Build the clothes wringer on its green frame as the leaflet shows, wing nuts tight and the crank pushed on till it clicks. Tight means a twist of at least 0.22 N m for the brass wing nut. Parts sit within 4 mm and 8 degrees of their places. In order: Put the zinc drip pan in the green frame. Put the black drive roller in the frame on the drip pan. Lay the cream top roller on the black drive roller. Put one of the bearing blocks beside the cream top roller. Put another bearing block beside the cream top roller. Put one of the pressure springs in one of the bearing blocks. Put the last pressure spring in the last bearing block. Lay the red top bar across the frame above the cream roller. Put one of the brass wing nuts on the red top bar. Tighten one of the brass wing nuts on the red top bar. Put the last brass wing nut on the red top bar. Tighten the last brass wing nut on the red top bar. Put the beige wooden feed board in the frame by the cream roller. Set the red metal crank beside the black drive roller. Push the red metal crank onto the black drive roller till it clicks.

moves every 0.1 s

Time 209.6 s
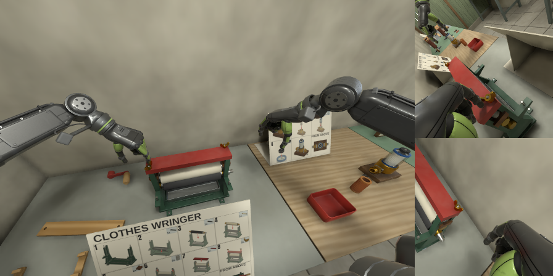C540 R554581351498600502434497575047t515504625i515589625m507543574r490540566l479539560e626548281 L436596336500600500400500498046t515495624i514412626m507457574r490460566l479461560e388550269 E486540

L511499492i500495499
L509499489i501495499
L506499487e495499494
L503499485e494498493
L498499486e493498491
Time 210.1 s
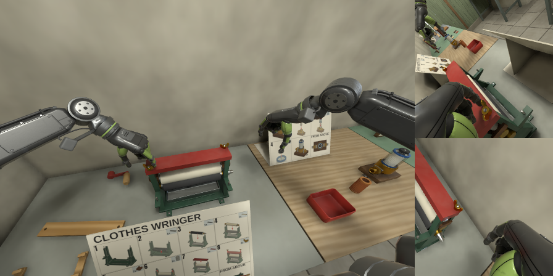C540 R554581350498600502434497575047t515504625i515589625m507543574r490540566l479539560e626549281 L441597331500600500400500497048t515495624i514408625m507457574r490460566l479461560e386550266 E486540

L493499487i502500500
L490498489
L488498492i502503501
L486499496i502504501
L486499500i502506501
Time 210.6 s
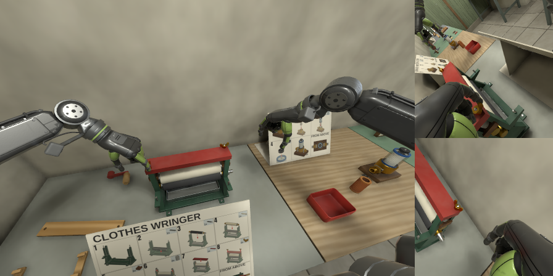C540 R554581351498600502434497575047t515504625i515589625m507543574r490540566l479539560e625548281 L437596327500600500400500497050t515495624i515405625m507457574r490460566l479461560e382549262 E486540

L487500504i501508501
L489499508i500508501
L493499510i499509501
L497499512
L501499512i498505500
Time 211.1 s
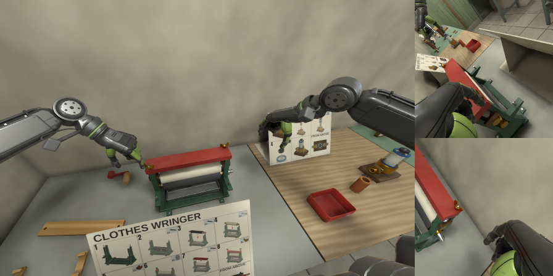C540 R554581351498600502434497575047t515504625i515589625m507543574r490540566l479539560e625548282 L433597331500600500400500498046t515495624i517412626m507457574r490460566l479461560e384550264 E486540

L505498511
L509498509i498500500
L511499506i498498500
L512499501i498496500
L513499497i498495500e502499502
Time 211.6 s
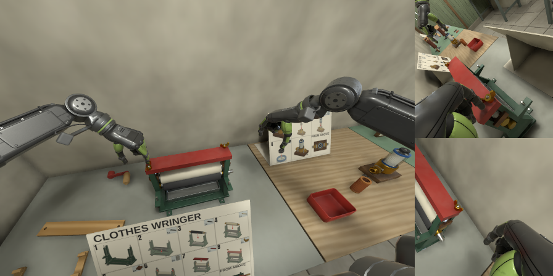C540 R554581351498600502434497575047t515504625i515589625m507543574r490540566l479539560e626548281 L437597336500600500400500498044t515495624i515417626m507457574r490460566l479461560e388550269 E486540

L512499493i499493500e500498500
L510499490i500493499e497499496
L506500486i501493499e495500494
L502498485i501494499
L498498485
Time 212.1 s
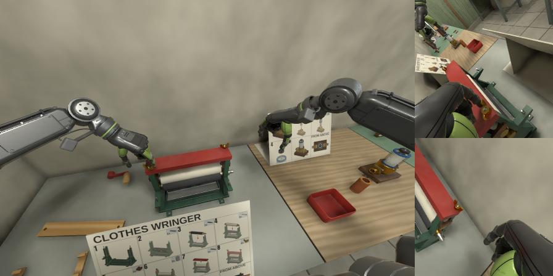C540 R554581350498600501434497575047t515504625i515589625m507543574r490540566l479539560e626549281 L441597331500600500400500497047t515495624i513409625m507457574r490460566l479461560e386549266 E486540

L494498486i502498500
L490499489
L487499492i502502500
L486498497i502504500
L486497501i502506501
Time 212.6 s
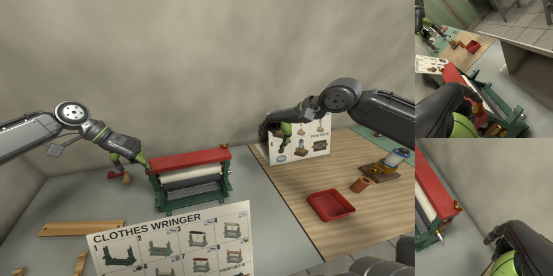C540 R554581351498600502434497575047t515504625i515589625m507543574r490540566l479539560e625548281 L437597327500600500400500497050t515495624i515405624m507457574r490460566l479461560e382550262 E486540

L488497505i501507501
L491498507i500508501
L493499508i499510501
L494499510i499511501
L495499510i498512501
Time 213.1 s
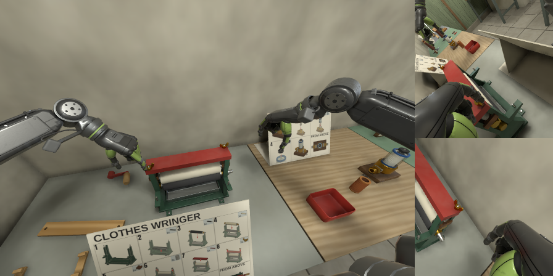C540 R554581351498600502434497575047t515504625i515589625m507543574r490540566l479539560e625548282 L433597330501600499400501499050t515495624i520404625m507457574r490460566l479461560e384551264 E486540

L496499510501498500500i497514501
L497499509i495515501
L496499508i493515501
L496499508i492516500
Li491517500
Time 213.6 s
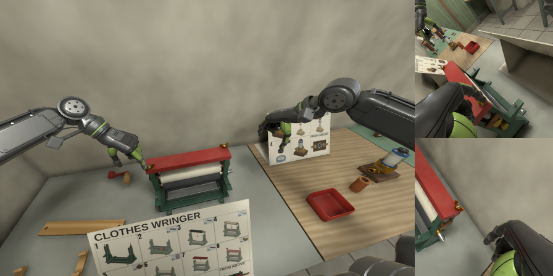C540 R554581351498600502434497575047t515504625i515589625m507543574r490540566l479539560e625548283 L433597332501600499400501500049t515495624i523407626m507457574r490460566l479461560e385551267 E486540

hold
Li490517500
Li490517499
Li490518499
hold
